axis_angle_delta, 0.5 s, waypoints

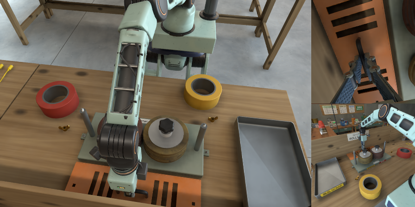R 705 -69 64, 1 0 -100, -100 0 -1, 11. Base. Camera 909 29 729, -63 -9 -77, -15 99 1

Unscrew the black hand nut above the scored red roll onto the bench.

position: -0.1 0.0 -0.2; rotation: 0.00 0.04 -1.00 0.5; gripper: 3.4
base: 0.0 0.0 0.0
